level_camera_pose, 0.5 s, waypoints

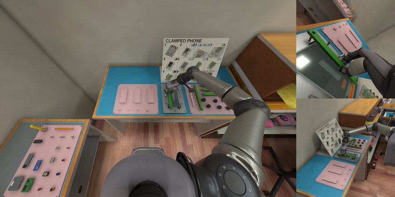R 143 565 387, -2 100 -2, -100 -2 2, 9, tips 13 28 105, 21 49 106, 6 49 106, -8 36 47. Base. Head 0 59. Camera 603, 0 86 51, 100 0 0
R536641347498600498400498502009t500500500i500500500m500500500r500500500 B500500500 E500500

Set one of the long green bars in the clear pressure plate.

R536637347498600498400498502000t503518494i498491497m499491496
